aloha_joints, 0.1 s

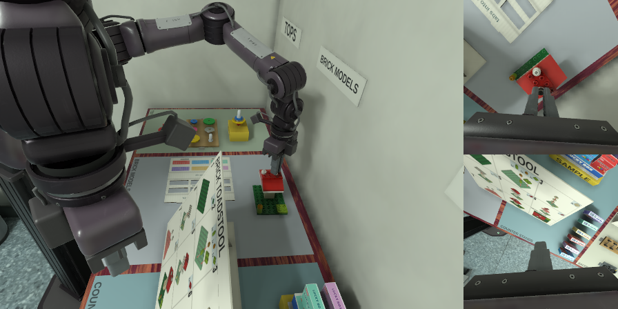R joints 144 26 -134 90 -76 46 76, 516 -200 360, 0 0 -100, 91 -42 0, 0. L joints 105 47 -120 80 -73 13 -71, 550 335 125, 0 0 -100, 24 97 0, 8. Torso joints 718. Base. Camera 699 -300 642, -34 73 -59, 89 45 4
[1.832, 0.822, -2.092, 1.394, -1.270, 0.228, -1.247, 0.07, 2.513, 0.446, -2.343, 1.574, -1.331, 0.811, 1.321, 0.00, 0.718, 0.000, 0.000, 0.000]

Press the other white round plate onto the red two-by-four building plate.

[1.826, 0.821, -2.091, 1.393, -1.264, 0.225, -1.245, 0.00, 2.513, 0.446, -2.343, 1.574, -1.331, 0.811, 1.321, 0.01, 0.718, 0.000, 0.000, 0.000]
